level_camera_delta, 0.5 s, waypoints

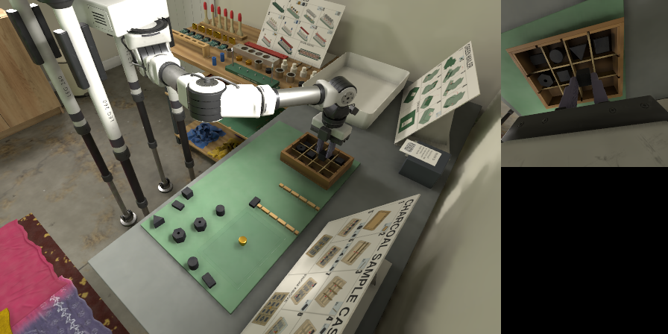R 254 646 688, 0 100 0, 72 -1 -69, 25. Base. Camera 1526, 1 72 69, 100 -2 0

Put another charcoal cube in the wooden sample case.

R500531500500500500498 B500500500
